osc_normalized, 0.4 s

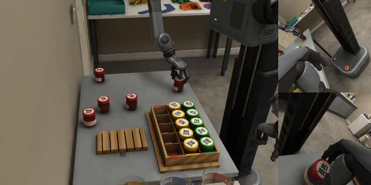R 223 -184 76, 0 0 -100, -45 89 0, 52, tips 17 13 124, 27 81 125, 6 80 125, -13 40 67. L 261 440 128, 0 0 -100, 30 95 0, 60, tips 16 -8 124, 27 -85 125, 6 -85 125, -13 -40 67. Camera 956 889 793, -36 -77 -53, -91 42 0

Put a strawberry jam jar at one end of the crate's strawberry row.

[0.000, 0.000, 0.000, 0.000, 0.000, 0.000, 0.30, 0.005, 0.044, -0.010, 0.001, -0.003, -0.004, 0.000, -0.008, -0.008, 0.001, 0.000, -0.017, 0.000, 0.000, 0.000, 0.000, 0.000, 0.000, -0.25, 0.000, 0.000, 0.000, 0.000, 0.000, 0.000, 0.000, 0.000, 0.000, 0.000, 0.000, 0.000]
